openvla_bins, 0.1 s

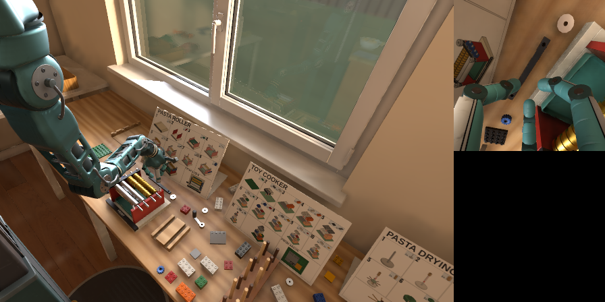R -320 115 1131, -10 76 65, -62 46 -64, 30, tips 0 -23 152, 20 11 152, -20 12 152. Base. Camera 918, 10 -76 -64

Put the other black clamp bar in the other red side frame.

128 129 129 128 128 128 52 128 128 128 128 128 128 128 128 128 128 128 128
